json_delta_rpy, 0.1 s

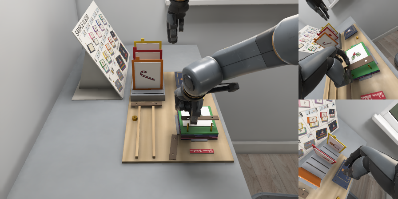R 586 -216 203, -3 26 -97, 11 -96 -26, 9, tips 17 34 124, 25 60 125, 6 59 125, -13 40 67. L 517 94 72, -1 0 -100, -29 96 0, 6, tips 17 -30 108, 25 -60 110, 6 -45 64, -14 -43 56. Base. Camera 551 816 582, 10 -84 -53, -99 -11 -1

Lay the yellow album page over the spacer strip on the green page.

{"right": {"position": {"x": 18.0, "y": -15.1, "z": -0.3}, "rotation": {"roll": -3.0, "pitch": -0.3, "yaw": -0.2}}, "left": {"grip": 0.00}}
